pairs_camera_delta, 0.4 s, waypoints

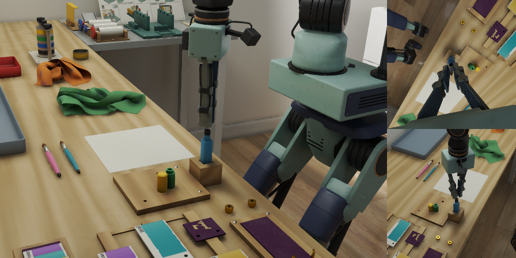R 26 -28 1015, -3 92 39, -26 37 -89, 12. Camera 520, 4 -92 -39

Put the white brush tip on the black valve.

position x=+2 y=+7 z=+1 grip=-4
